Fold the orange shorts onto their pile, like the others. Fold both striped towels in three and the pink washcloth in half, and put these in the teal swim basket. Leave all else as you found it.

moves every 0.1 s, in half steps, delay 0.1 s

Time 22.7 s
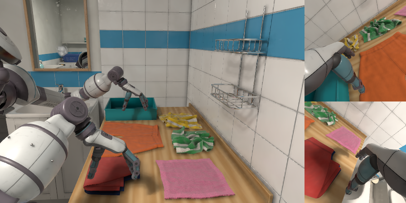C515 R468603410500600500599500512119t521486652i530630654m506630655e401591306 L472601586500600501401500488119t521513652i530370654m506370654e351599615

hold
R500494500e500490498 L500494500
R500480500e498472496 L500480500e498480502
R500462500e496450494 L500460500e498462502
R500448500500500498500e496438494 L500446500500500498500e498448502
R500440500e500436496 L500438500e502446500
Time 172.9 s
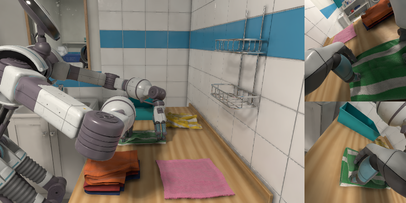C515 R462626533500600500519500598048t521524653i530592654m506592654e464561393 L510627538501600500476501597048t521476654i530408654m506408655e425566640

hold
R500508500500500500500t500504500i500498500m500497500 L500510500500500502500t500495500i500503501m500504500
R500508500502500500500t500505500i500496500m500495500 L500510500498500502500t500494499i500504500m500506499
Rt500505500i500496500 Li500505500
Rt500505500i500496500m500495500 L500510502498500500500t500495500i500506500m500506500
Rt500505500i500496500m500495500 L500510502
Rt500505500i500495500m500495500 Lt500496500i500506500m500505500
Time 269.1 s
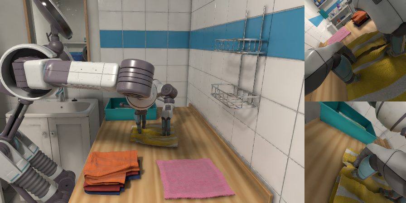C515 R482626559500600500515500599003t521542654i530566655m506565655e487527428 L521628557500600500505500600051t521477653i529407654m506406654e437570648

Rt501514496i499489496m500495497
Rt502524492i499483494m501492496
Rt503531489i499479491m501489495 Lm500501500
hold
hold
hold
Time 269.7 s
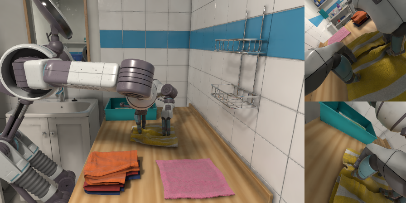C515 R482626559500600500515500599001t519541654i525562654m506563655e487527428 L521628557500600500505500600050t521477653i529407654m506406654e437570649

L500504500
L500506500
L500508500
Lm500501500
hold
L500508502i501500500
Lm500501501
L500510502t500499501
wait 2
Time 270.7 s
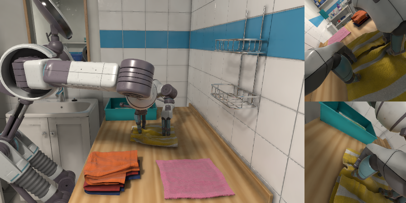C515 R482626559500600500515500599001t519541654i526562654m506563655e487527428 L521629557501600500505500600050t521478653i530407654m506407654e437571648

hold
Li500500501
hold
Lt500500499
Li500499500
Lt500497499i500504499m500503500
L500510502500500502500t500495500i500507499m500505500
Li500506500m500505500
L498510502500500502500t500496500i500505500m500505500
Lt500496500i500505500m500505500
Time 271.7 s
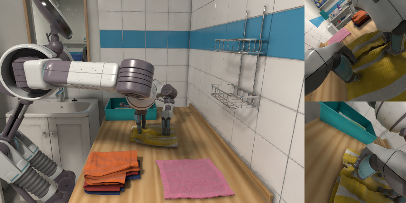C515 R482626559500600500515500599001t519541654i526562654m506563655e487527428 L521629557501600499505501600043t521474653i530413655m506410654e437571648

Lt500496500i500506500m500505500
L498510502t500496500i500505500m500504500
Lt500495500i500505500m500504500
L498510502t500495500i500506500m500504501
Lt501495500i500506500m500504501
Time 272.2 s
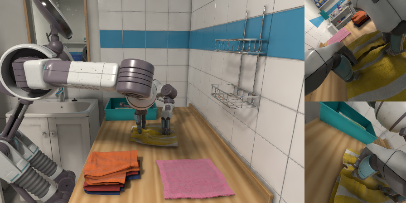C515 R482626559500600500515500599001t519541654i526562654m506563655e487527428 L521629557501600499505501600033t521471653i530419655m506416654e437571649

L496510500t501494500i500506500m500504500
Lt500494500i500507500m500505500
Lt500494500i500507500m500505500
L498510502t500494499i500508499m500504500
Lt501493499i500508499m500505500
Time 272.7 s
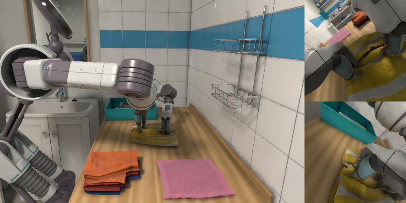C515 R482626559500600500515500599001t519541654i526562654m506563655e487527428 L520628557500600499505501600019t521465654i530428656m506423654e437571649

L498510502i500508499m500504500
L496510502t501495500i500507499m500504500
Lt500495500i500506499m500504501
Lt501495500i500503500m500504501
Lt501498499i500501499m500504500
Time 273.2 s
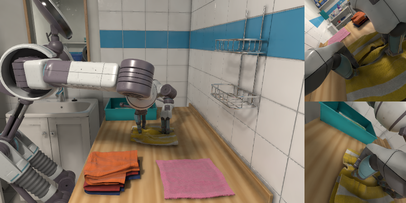C515 R482626559500600500515500599001t519541654i526562654m506563655e487527428 L520628557500600499505501600007t520460654i530436655m506430654e436571649

Lt501498499m500505499
Lm500505500
Lm500505500
Lm500505500
Lt502488497i500507497m500503498
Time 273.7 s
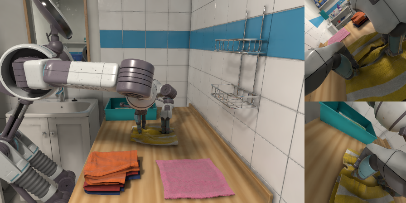C515 R482626559500600500515500599001t519541654i526562654m506563655e487527428 L520628557500600499505501600004t520461654i530438654m506435655e436571649

Lt503478494i499513495m500505497
Lt504470490i499517492m501507495
hold
Lt504472490
Lm500506497
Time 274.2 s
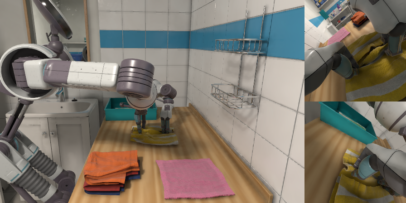C515 R482626559500600500515500599001t519541654i526562654m506563655e487527428 L520629557500600499505501600000t520458653i528438654m506439653e436571649

Li501519492
hold
R500496500 L500504498
R500484500500502500500 L498494498
R502472500 L498480498
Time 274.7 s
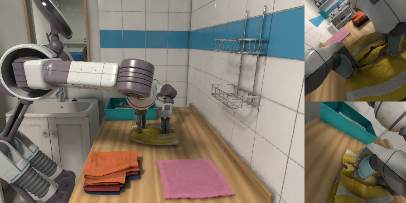C515 R482625559500600500515500599001t519541654i526562654m506563655e487526428 L520628557500600499505501600000t521458653i530439655m506439653e436571649

R502466500 L498468500
R502462498500502500500 L500458500500498500500
R500458498 L500454500
R500452498502502498500e493468488 L500448498
R498448498502502498500e492466490 L500446498500498500500
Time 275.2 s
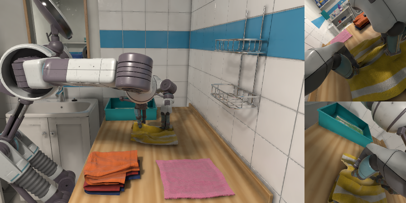C515 R482616559500600500517500599001t519541654i526562654m506563655e486522426 L520619557500600499504501600000t521457653i530439655m506439653e437568650

R500444496502504498500e491462484 L500442498500496498500
R498446492500504498500 L498444498500494498500
R502436492502502496500 L500434498498494498500e499468514
R500436490502502496500 L498434498498492498500e499466514
R499436488502502498500 L498430498498492498500t504473490e499468514
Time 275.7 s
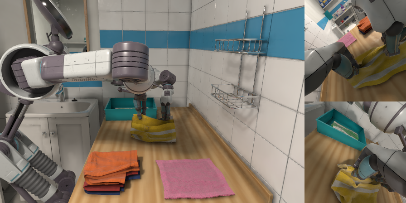C515 R482601557503600502519497598001t519541654i526562654m506563655e483513422 L520604556502600499500501600000t521457653i530439655m506439653e437562653

R499434488502504498500 L498430498498492496500e499472512
R500432490502504496500i503481492 L500428498496494496500e499470512
R498430492502504496500 L500428498496492496500
R498430494502502496500 L500428502498492498500
R498430498502502496500 L498428504498494498500
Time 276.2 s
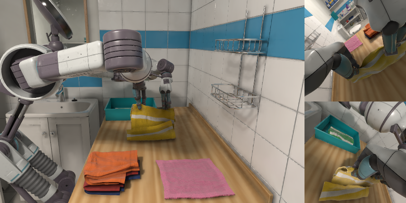C515 R482584555506600504522495597001t520541654i528562654m506563655e479504416 L520586556505600497493504600000t521457653i530439655m506439653e437554656

R496428506504502496500e486464495 L498428508498494496500
R496430510504502496500e488462501 L495428512498494496500
R493430514502502496500e490460502 L495428518498494496500
R493432514502502496500e492466508 L493430522496494498500
R495434516502502496500e492464506 L493434526496494498500t504473490
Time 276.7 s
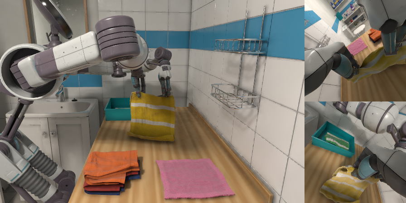C515 R481567557510599506524492597001t521541654i529562654m506563655e475495414 L519568559509600496488505599000t520457653i530439655m506439653e436546659

R497434518502502496500e493466512 L495434528498496496500
R495438520502502498500e493464512 L495436526498496496500
R495440520504502498500 L495442524498496498500
R497444520 L497444524498496498500
R497450520502502498500 L497446526e489474512
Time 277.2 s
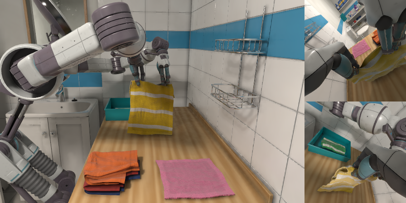C515 R480551561512599509525488596001t520541654i529562654m506563655e473487417 L518552565511599494484508598000t520457653i530438655m506439653e433540663

R497452522 L497452526498498498500e487476513
R497456524502502498500 L497456526498496498500e489476512
R495460524 L497462526
R497464524502500498500 L497462524
R497470520502500498500 L497466522
